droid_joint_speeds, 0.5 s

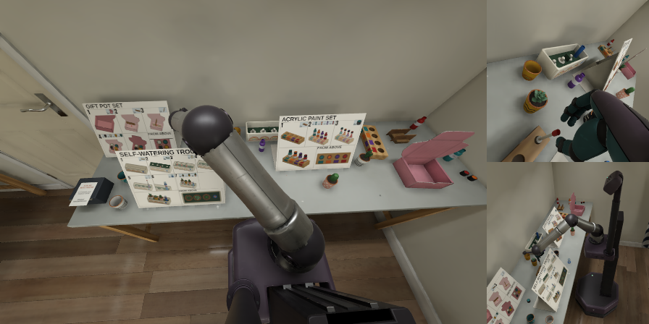R joints -49 51 -14 74 -26 71 120, 542 258 955, 0 0 -100, 34 -94 0, 24, tips 15 27 124, 23 66 125, 6 66 125, -10 40 66, -21 39 59. Torso joints 716. Base. Camera 12 151 1588, 54 -4 -84, -6 -100 0

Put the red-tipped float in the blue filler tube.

[0.00, 0.06, 0.00, 0.01, 0.01, -0.07, 0.03, 0.75, 0.000, 0.000, 0.000, 0.000, 0.000, 0.000, 0.000, 0.000, 0.000, 0.000, 0.000, 0.000, 0.000, 0.000, 0.000, 0.000, 0.000, 0.000, 0.000]
